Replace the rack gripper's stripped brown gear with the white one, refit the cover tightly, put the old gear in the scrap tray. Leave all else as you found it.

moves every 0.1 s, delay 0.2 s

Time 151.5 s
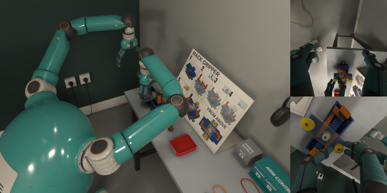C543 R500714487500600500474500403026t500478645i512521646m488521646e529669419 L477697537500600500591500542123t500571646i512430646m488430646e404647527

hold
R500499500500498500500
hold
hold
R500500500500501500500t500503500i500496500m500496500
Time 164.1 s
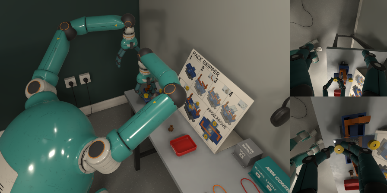C543 R499714488501600501594499534017t500481645i512513646m488517647e525654417 L477697537500600500591500542123t500571646i512430646m488430646e404648527

Rt500498500i500509500
Ri500508500m500503499
Ri500503500
Ri500499500
R500493500i500498500
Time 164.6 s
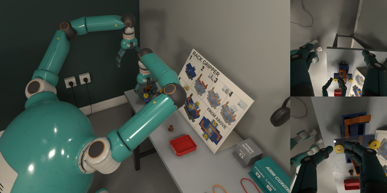C543 R499714487501600500594499534028t500477645i512523647m488522647e525654417 L477697537500600500591500542123t500571646i512430646m488430646e404648527

R500483500500500501500i500499500
R503470497
R506462492
R516469479
R526484465
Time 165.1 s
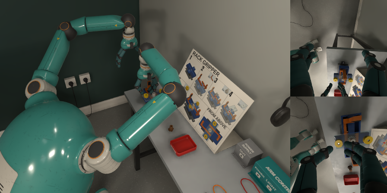C543 R500705486500600500594500534027t500477645i512522646m488522646e524652416 L477697537500600500591500542123t500571646i512430646m488430646e404648527

R532495458
R533499456e518502455
R533500456e515503454
R532500457e512505455
R532504457e510508456
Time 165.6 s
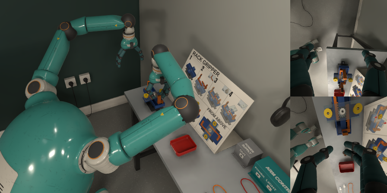C543 R515698466500600501594500534027t500477645i512522646m488522646e532650397 L478697537500600500591500542123t500571646i512430646m488430646e404648527

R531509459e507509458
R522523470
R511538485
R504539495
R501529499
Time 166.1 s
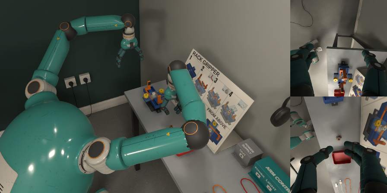C543 R530706447499600501594500534027t500477645i512522646m488522646e538654374 L477697537500600500591500542123t500571646i512430646m488430646e404648527

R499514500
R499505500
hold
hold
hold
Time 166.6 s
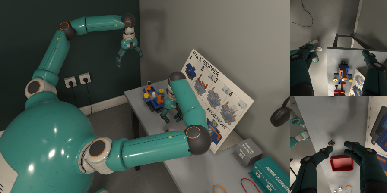C543 R530716446500600500594500534027t500477645i512522646m488522646e540659372 L477697537500600500591500542123t500571646i512430646m488430646e404648527

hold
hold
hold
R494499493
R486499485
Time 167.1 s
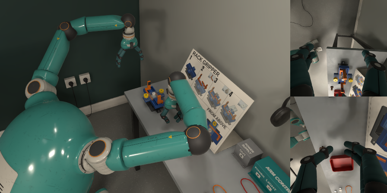C543 R530716446500600500594500534027t500477645i512522646m488522646e540659372 L477697537500600500591500542123t500571646i512430646m488430646e404648527

R476499475
R470500469
R473500472499500500500e495496479
R481499480
R491500490
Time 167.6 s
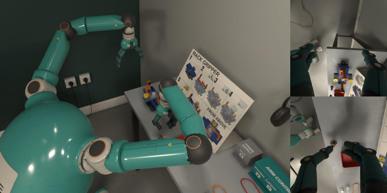C543 R520716435500600500594500534027t500477645i512522646m488522646e539659363 L477697537500600500591500542123t500571646i512430646m488430646e404648527

R497501497
hold
R500500500
R501501500
R501508500
R502516501
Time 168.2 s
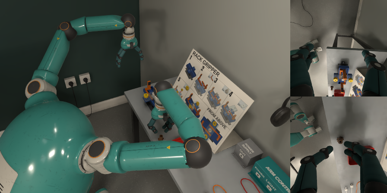C543 R516716431500600500594500534027t500477645i512522646m488522646e538658360 L477697537500600500591500542123t500571646i512430646m488430646e404648527

R503522501
R502524500
R501519500
R500513500
hold
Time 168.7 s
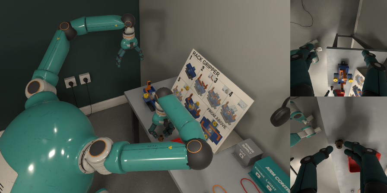C543 R517726431500600499594500534027t500477645i512522646m488522646e539661360 L477697537500600500591500542123t500571646i512430646m488430646e404648527

hold
R500500500
hold
Rt500503500i500496500m500497500
Rt500504500i500495500m500496500
Rt500504500
Rt500504500i500495500m500496500
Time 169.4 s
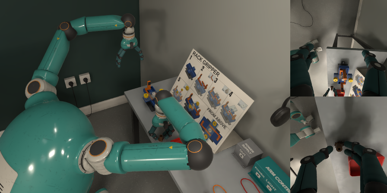C543 R517728431500600500594500534026t500478645i512521646m488522646e539662360 L477697537500600500591500542123t500571646i512430646m488430646e404648527

Rt500504500i500495500m500496500
Rt500504500i500495500m500496500
Rt500504500i500495500m500496500
Rt500504500i500495500m500496500
Rt500502500i500498500m500496500
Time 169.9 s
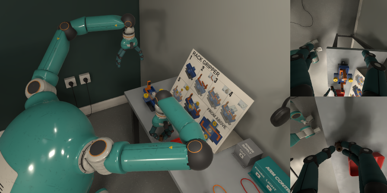C543 R517728431500600500594500534013t500484645i512514647m488516646e539662360 L477697537500600500591500542123t500571646i512430646m488430646e404648527

Rt500499500i500500499m500496500
Ri500500499m500496500
Rm500496501
Rm500496500
Rm500495500
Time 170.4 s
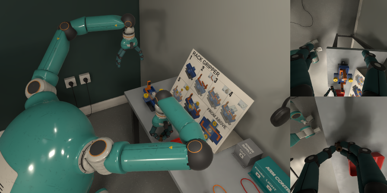C543 R517728431500600500594500534009t500485646i512512647m488510646e539662360 L477697537500600500591500542123t500571646i512430646m488430646e404648527

Rt500503499i500498500m500498499
Rt500506498i500496499m500497498
R500499500i500497499
R500491500i500497498
R500481500t500505498i500495498m500497499
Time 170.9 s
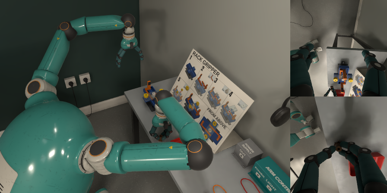C543 R517728431500600500594500534007t500485645i512512647m488507646e539662360 L477697537500600500591500542123t500571646i512430646m488430646e404648527

R502469500t500506498i500494498m500496499
R507461498
R521468491
R536481484t500506498i500494498m500496498e494500477
R544492481500500500500t500507497i500493497e494504476
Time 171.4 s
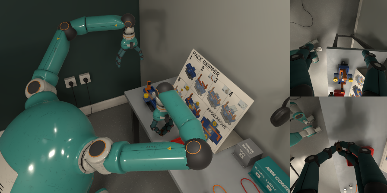C543 R518716431500600500594500534005t500487645i512511646m488506646e538660359 L477697537500600500591500542123t500571646i512430646m488430646e404648527

R544497481m500495498e495506480
R534500485t500508497i500492497
R523500490
R511501495t500508497i500492497
R504500499
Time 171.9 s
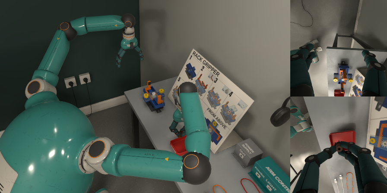C543 R539711422499600500594501534004t500487645i512511646m488505646e535662348 L477697537500600500591500542123t500571646i512430646m488430646e404648527

hold
hold
R499509500
R499519500
R500528500
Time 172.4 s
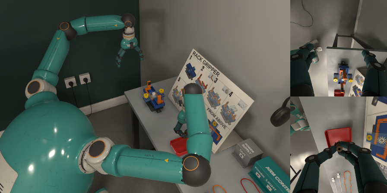C543 R542711421500600500594500534004t500487645i512511646m488505646e535662347 L477697537500600500591500542123t500571646i512430646m488430646e404648527

R500532500
R500526500
R500516500
R500509500
R500506500
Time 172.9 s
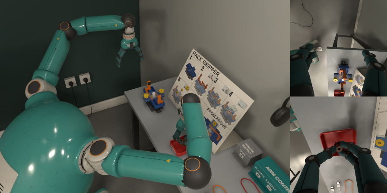C543 R542724421500600500594500534004t500487645i512511646m488505646e536665347 L477697537500600500591500542123t500571646i512430646m488430646e404648527

R500504500
hold
hold
hold
Rt500504498i500495498m500498499
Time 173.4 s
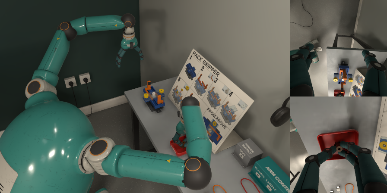C543 R542727421500600500594500534004t500487645i512511646m488505646e536666347 L477697537500600500591500542123t500571646i512430646m488430646e404648527

Rt500501500i500499500m500499500
Rt500498500i500502500m500502500
Rt500497500i500503500m500503500
Rt500496500i500504500m500504500
Rt500493500i500507500m500513500
Rt500495500
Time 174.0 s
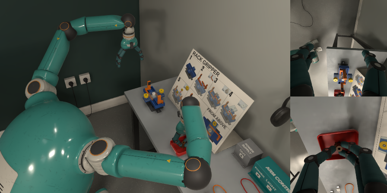C543 R542727421500600500594500534008t500485645i512514646m488507646e536666347 L477697537500600500591500542123t500571646i512430646m488430646e404648527

Ri500504500
hold
hold
R500494500
R500484500
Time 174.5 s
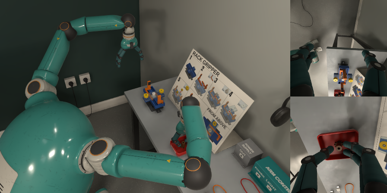C543 R542727421500600500594500534023t500479645i512520646m488519646e536666347 L477697537500600500591500542123t500571646i512430646m488430646e404648527

R498470499
R495457498
R486451494m500501501
R474454489e493488493
R470463487
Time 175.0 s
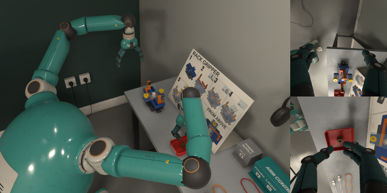C543 R540712420500600500594500534023t500479645i512520646m488519646e535664346 L477697537500600500591500542123t500571646i512430646m488430646e404648527

R475474488
R485486492
R494495497
hold
hold
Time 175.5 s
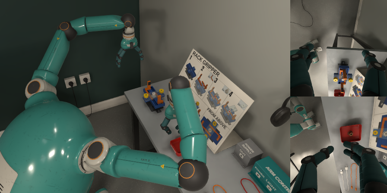C543 R528697415500600500594500534024t500479645i512520646m488520647e532660343 L477697537500600500591500542123t500571646i512430646m488430646e404648527

hold
hold
hold
hold
hold
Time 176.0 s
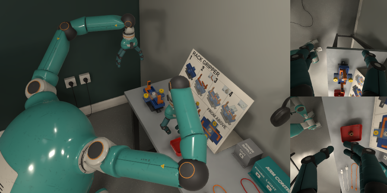C543 R528697415500600500594500534024t500479645i512520646m488520647e532660343 L477697537500600500591500542123t500571646i512430646m488430646e404648527

hold
hold
hold
hold
hold
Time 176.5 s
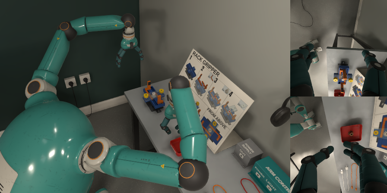C543 R528697415500600500594500534024t500479645i512520646m488520647e532660343 L477697537500600500591500542123t500571646i512430646m488430646e404648527

done
